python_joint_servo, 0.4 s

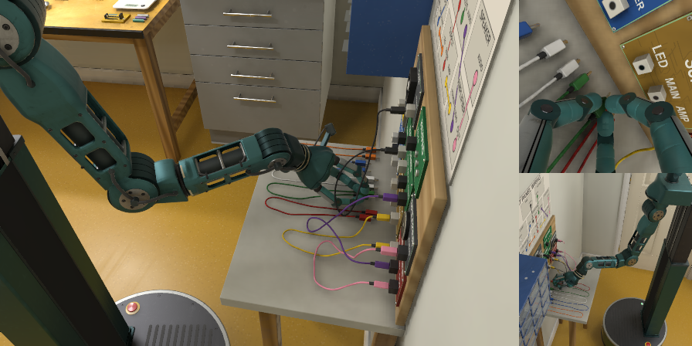R joints -16 9 90 19 -55 65, 603 124 41, 83 -17 -53, 9 -90 42, 8, tips 0 -14 152, 8 4 151, -12 7 152. Torso joints 703. Camera 447 -539 746, -6 72 -69, 100 3 -6
arm.servo_j([-0.286, 0.155, 1.574, 0.334, -0.963, 1.136])
arm.gripper.move(0.008)
arm.move_thumb(0.000, -0.014, 0.152)
arm.move_index(0.008, 0.004, 0.151)
arm.move_middle(-0.012, 0.007, 0.152)
torso.move(0.703)

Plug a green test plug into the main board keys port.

arm.servo_j([-0.293, 0.143, 1.620, 0.320, -0.993, 1.157])
arm.gripper.move(0.000)
arm.move_thumb(0.000, -0.010, 0.150)
arm.move_index(0.008, 0.005, 0.151)
arm.move_middle(-0.010, 0.006, 0.150)
